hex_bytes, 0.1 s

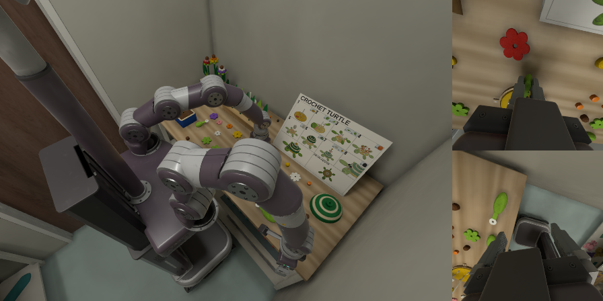R 158 756 132, 1 100 0, -38 0 -93, 94. L 131 841 637, 1 100 0, 64 0 -77, 17. Base. Camera 876, -4 79 61, 100 4 0

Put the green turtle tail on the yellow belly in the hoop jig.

80080080080080080000080280A812800800800FFF800800800
